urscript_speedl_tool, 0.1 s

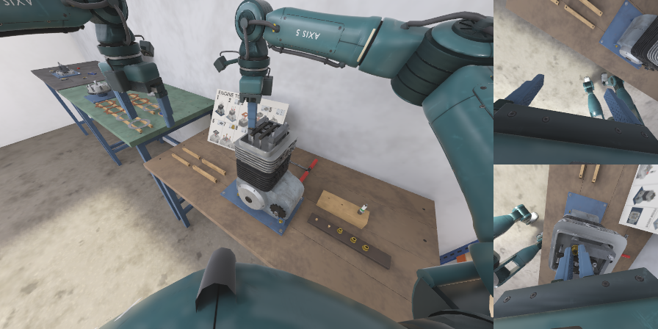R 16 223 416, 0 100 0, 16 0 99, 11. L -244 196 386, 0 100 0, 94 0 -34, 110. Base. Head -7 43. Camera 582, 0 68 73, 100 0 0

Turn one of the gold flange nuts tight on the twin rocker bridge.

speedl(in_tool([-0.002, -0.004, 0.001, 0.00, -0.01, 2.25]), a=5) # right
rq_move(238) # right
speedl(in_tool([0.000, 0.000, 0.000, 0.00, 0.00, 0.00]), a=5) # left
rq_move(0) # left
set_base([0.000, 0.000, 0.00])
set_head([0.00, 0.00])
